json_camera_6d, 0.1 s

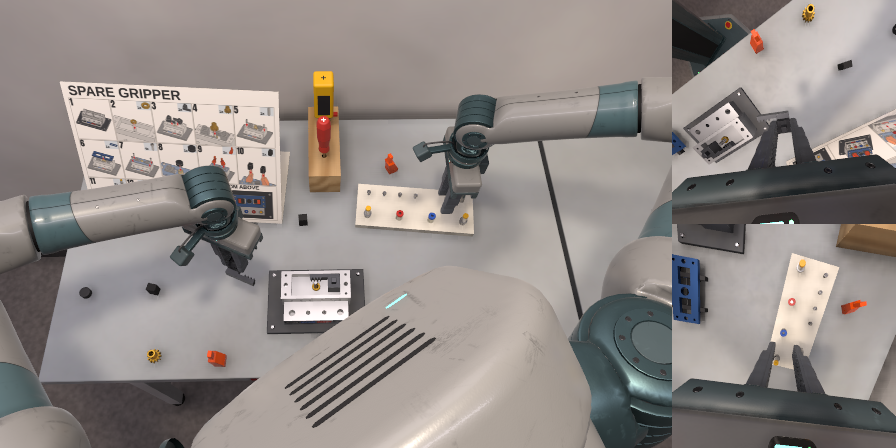R 228 -50 1090, -1 45 89, -3 -89 45, 32. L -195 72 1012, -2 44 90, -92 -36 16, 23. Base. Camera 1053, 1 -44 -90
{"right": {"position": [0.228, -0.050, 1.090], "rotation": [-1.000, 0.016, -0.023, -0.025, -0.894, 0.448], "gripper": 0.032}, "left": {"position": [-0.195, 0.072, 1.012], "rotation": [-0.399, 0.819, -0.411, -0.917, -0.365, 0.163], "gripper": 0.023}, "base": [0.000, 0.000, 0.000]}

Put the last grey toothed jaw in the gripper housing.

{"right": {"position": [0.270, -0.068, 1.121], "rotation": [-1.000, 0.017, -0.019, -0.024, -0.896, 0.443], "gripper": 0.032}, "left": {"position": [-0.135, 0.082, 1.005], "rotation": [-0.209, 0.875, -0.436, -0.978, -0.191, 0.085], "gripper": 0.015}, "base": [0.000, 0.000, 0.000]}
